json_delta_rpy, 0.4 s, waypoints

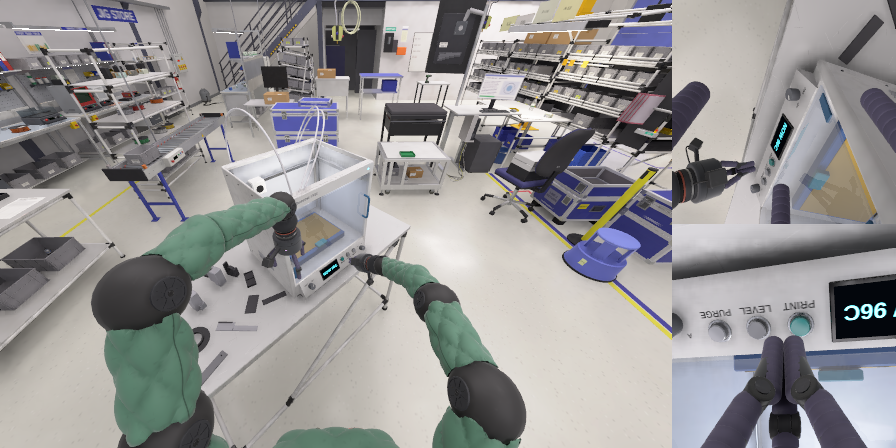R 786 -81 1098, 65 45 -62, -74 56 -37, 2. L 553 142 1342, 0 0 -100, 0 100 0, 102. Camera 62 0 1929, 77 -1 -64, -1 -100 0

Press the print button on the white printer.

{"right": {"position": {"x": -5.4, "y": 5.1, "z": 0.3}, "rotation": {"roll": 0.1, "pitch": 0.1, "yaw": 0.2}, "grip": 0.00}, "left": {"position": {"x": 0.2, "y": -0.3, "z": 0.1}, "rotation": {"roll": 0.0, "pitch": -0.1, "yaw": 0.0}}}
